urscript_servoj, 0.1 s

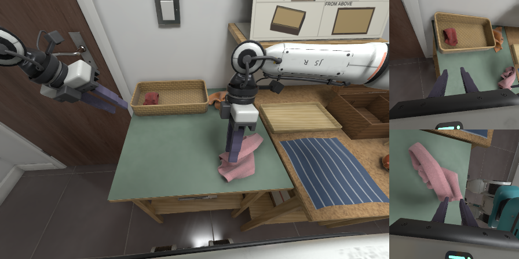R joints 96 37 -97 104 -69 91 -18, 364 -136 892, -31 3 -95, -95 9 31, 35. L joints 97 60 -91 104 -83 64 -137, 535 214 950, 33 -37 -87, -6 -93 37, 40. Torso joints 309. Base. Head -5 50. Camera 147 -7 1273, 64 -6 -77, -9 -100 0
servoj([1.6781, 0.6409, -1.6914, 1.8189, -1.2002, 1.5967, -0.3142]) # right
rq_move(186) # right
servoj([1.6919, 1.0520, -1.5915, 1.8130, -1.4534, 1.1234, -2.3854]) # left
rq_move(175) # left
set_torso([0.309])
set_base([0.000, 0.000, 0.0000])
set_head([-0.0882, 0.8736])

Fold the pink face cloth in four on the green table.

servoj([1.6679, 0.6433, -1.6948, 1.8205, -1.2113, 1.5869, -0.3210]) # right
set_base([0.000, 0.000, -0.0001])
